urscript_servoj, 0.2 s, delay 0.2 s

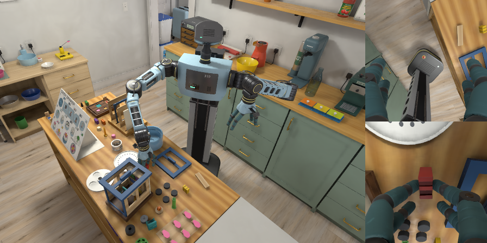R joints 80 32 -103 67 -86 63 57, 571 -179 57, 5 12 -99, -93 36 0, 13, tips 19 -15 132, 19 14 132, -19 25 131, -19 -25 131. L joints 111 65 -83 109 -73 111 -7, 415 282 379, 0 0 -100, 57 -82 0, 112, tips 19 66 131, 19 -66 131, -19 -66 131, -19 66 131. Torso joints 724. Base. Camera 1352 223 1100, -75 -20 -63, -29 96 4
servoj([1.3993, 0.5503, -1.8049, 1.1773, -1.5095, 1.1030, 0.9870]) # right
rq_move(225) # right
set_thumb([0.019, -0.015, 0.132]) # right
set_index([0.019, 0.014, 0.132]) # right
set_middle([-0.019, 0.025, 0.131]) # right
set_ring([-0.019, -0.025, 0.131]) # right
servoj([1.9329, 1.1295, -1.4555, 1.9003, -1.2656, 1.9311, -0.1253]) # left
rq_move(0) # left
set_thumb([0.019, 0.066, 0.131]) # left
set_index([0.019, -0.066, 0.131]) # left
set_middle([-0.019, -0.066, 0.131]) # left
set_ring([-0.019, 0.066, 0.131]) # left
set_torso([0.724])
set_base([0.000, 0.000, 0.0000])

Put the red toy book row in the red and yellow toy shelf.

servoj([1.6088, 0.8072, -1.7989, 1.4317, -1.4573, 1.2929, 0.8185]) # right
rq_move(254) # right
set_thumb([0.019, -0.006, 0.129]) # right
set_index([0.019, 0.002, 0.127]) # right
